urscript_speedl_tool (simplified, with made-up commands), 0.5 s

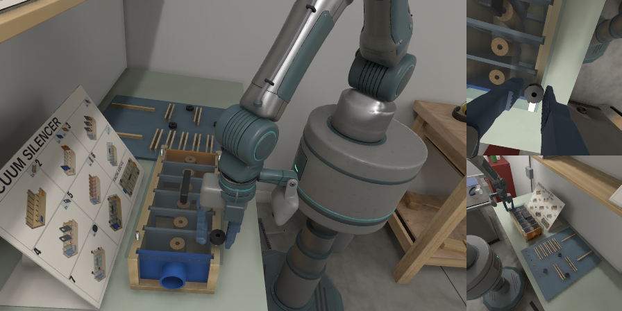R 56 494 400, 0 100 0, 100 0 -3, 38. Base. Camera 621, 8 58 81, 99 -14 0

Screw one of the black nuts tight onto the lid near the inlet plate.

speedl(in_tool([0.031, -0.018, -0.001, 0.01, 0.01, -2.21]), a=5)
rq_move(148)
set_base([0.000, 0.000, 0.000])
